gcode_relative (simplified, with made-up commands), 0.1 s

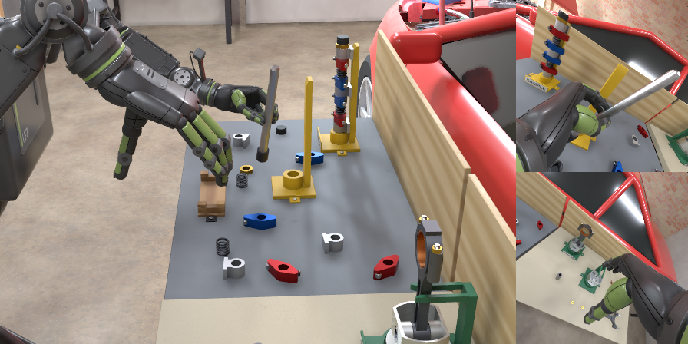R 399 -446 437, 0 0 -100, 100 0 0, 96, tips 15 -12 123, 21 106 124, 4 106 125, -13 107 122, -28 104 102. L 532 295 185, 51 -79 -35, -85 -52 -7, 13, tips 15 -32 124, 25 -60 125, 7 -61 125, -10 -43 56, -22 -41 51. Base. Camera 491 -1196 816, 1 89 -46, 100 -2 -2

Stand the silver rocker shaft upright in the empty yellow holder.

T2 G91 G1 X3.0 Y0.2 Z3.1 A-2.1 B-0.8 C3.2 S0.0
